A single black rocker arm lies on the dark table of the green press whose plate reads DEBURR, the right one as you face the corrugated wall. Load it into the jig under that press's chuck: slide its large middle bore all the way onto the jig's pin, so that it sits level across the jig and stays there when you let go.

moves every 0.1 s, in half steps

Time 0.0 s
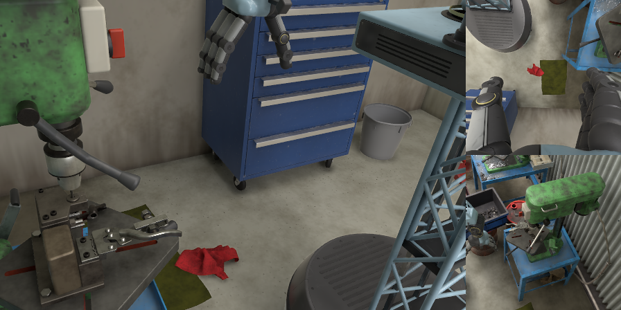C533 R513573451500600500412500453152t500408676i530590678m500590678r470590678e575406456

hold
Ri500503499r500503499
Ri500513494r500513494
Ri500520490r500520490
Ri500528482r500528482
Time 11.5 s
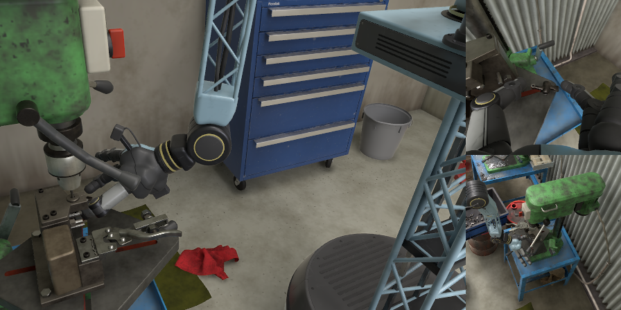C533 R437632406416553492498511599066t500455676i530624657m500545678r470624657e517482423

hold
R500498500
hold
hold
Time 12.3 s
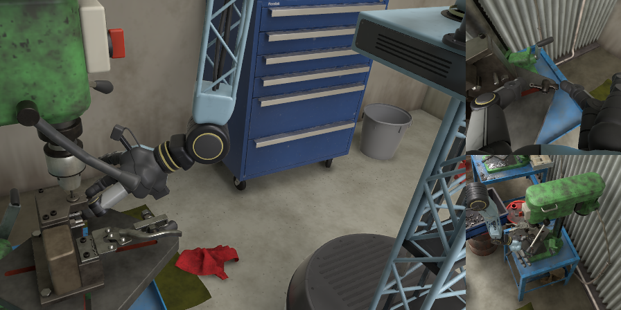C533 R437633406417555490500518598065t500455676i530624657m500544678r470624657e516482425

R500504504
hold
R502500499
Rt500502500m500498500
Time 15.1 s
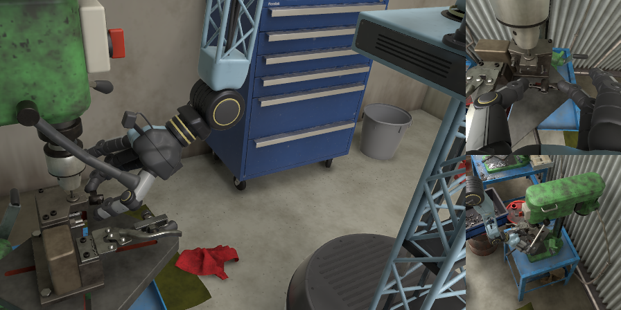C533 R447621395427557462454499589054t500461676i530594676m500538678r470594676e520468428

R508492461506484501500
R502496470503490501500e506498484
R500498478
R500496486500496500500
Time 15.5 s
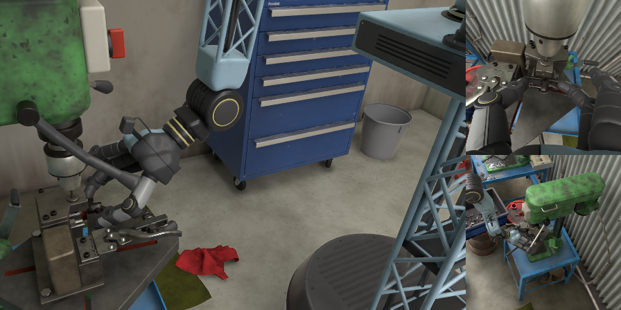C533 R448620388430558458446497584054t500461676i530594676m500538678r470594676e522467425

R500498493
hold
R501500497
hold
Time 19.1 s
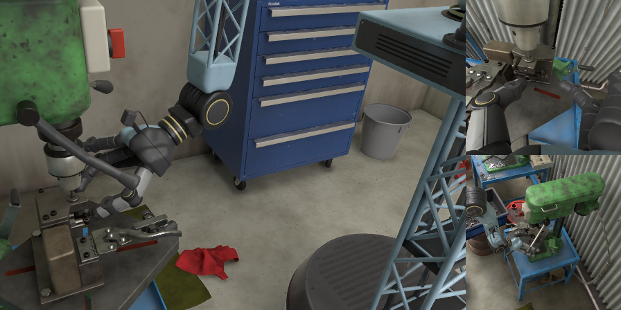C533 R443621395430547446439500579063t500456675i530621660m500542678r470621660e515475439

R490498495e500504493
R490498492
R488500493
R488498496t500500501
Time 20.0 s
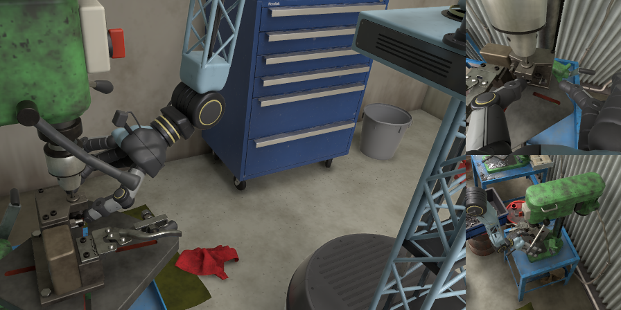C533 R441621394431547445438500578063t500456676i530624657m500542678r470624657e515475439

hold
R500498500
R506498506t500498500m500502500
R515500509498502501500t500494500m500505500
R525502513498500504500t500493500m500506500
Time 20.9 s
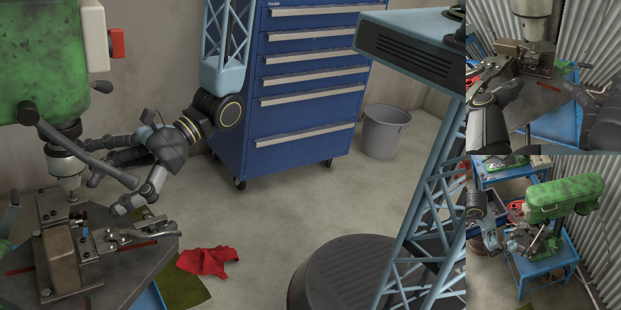C533 R451621400430541442436500577075t500450676i530624657m500548678r470624657e513478442

R542504525491494508500
R530502517494496506500e493518514
R520502509496496505500
R512502504
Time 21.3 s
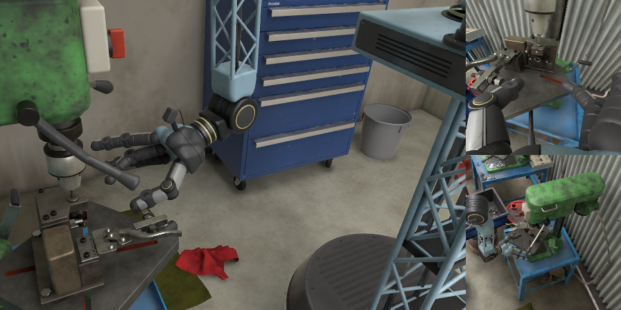C533 R458622403430535438433500575075t500450676i530624657m500548678r470624657e512482446

hold
R501498502
hold
hold
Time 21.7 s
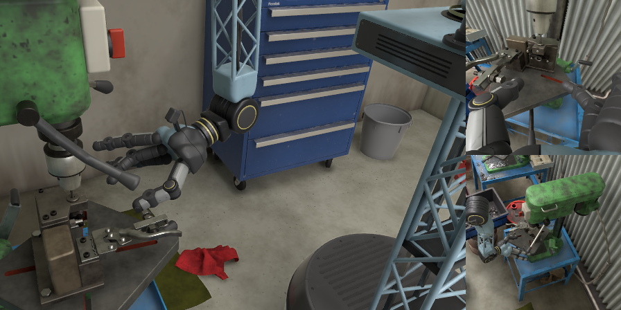C533 R458622404430534437433500574075t500450676i530624657m500548678r470624657e511482447

hold
hold
hold
hold
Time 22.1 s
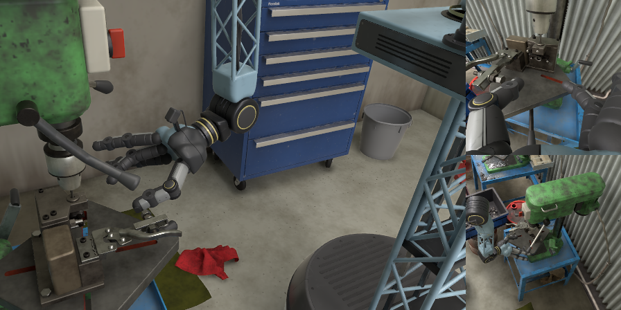C533 R458622404430534437433500574075t500450676i530624657m500548678r470624657e511482447

hold
hold
hold
hold
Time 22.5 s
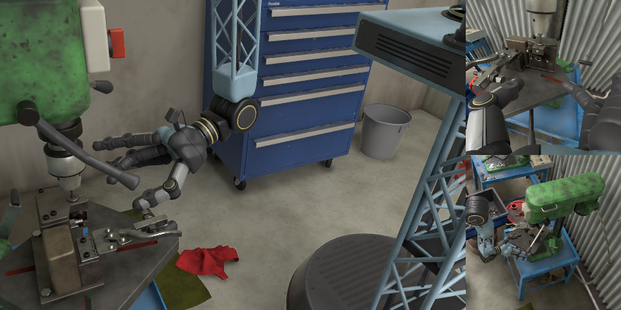C533 R458622404430534437433500574075t500450676i530624657m500548678r470624657e511482447

done
